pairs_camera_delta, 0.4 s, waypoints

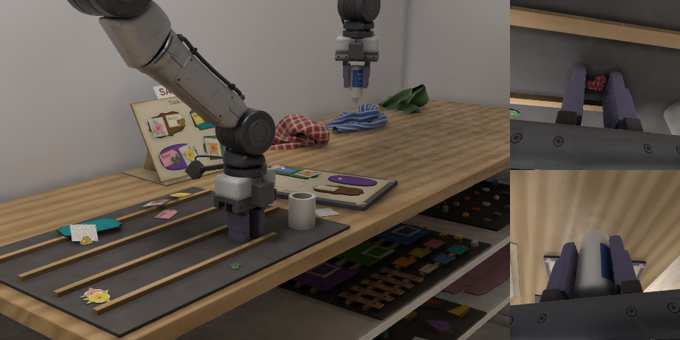R 234 -203 1729, 0 97 26, 98 6 -21, 31. L -15 103 1234, 0 97 26, 67 -20 72, 22. Base. Camera 441, 0 -97 -26

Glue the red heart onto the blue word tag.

R: position x=+0 y=+0 z=+0 grip=-3 | L: position x=+0 y=-1 z=+0 rotation rx=+0.1 ry=+0.0 rz=+0.0 grip=-5 | base forward=+0 left=+0 turn_left=+0.0
